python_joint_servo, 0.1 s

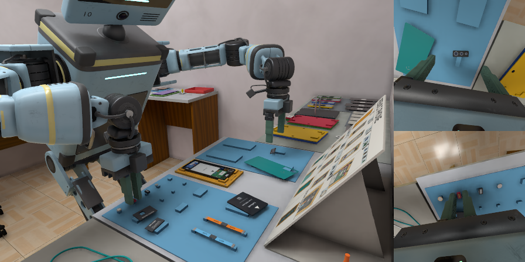R joints 120 54 -98 127 82 -82 73, 415 -224 774, 0 0 -100, 0 100 0, 15. L joints 132 36 -106 83 -82 80 -135, 598 230 821, 0 0 -100, 0 100 0, 100. Torso joints 311. Base. Camera 855 -558 1098, -56 77 -31, 82 58 -5
right.servo_j([2.095, 0.949, -1.716, 2.209, 1.428, -1.439, 1.269])
right.gripper.move(0.015)
left.servo_j([2.296, 0.631, -1.844, 1.448, -1.427, 1.402, -2.355])
left.gripper.move(0.100)
torso.move(0.311)
base.move(0.000, 0.000, 0.000)

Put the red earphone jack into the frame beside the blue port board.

right.gripper.move(0.004)
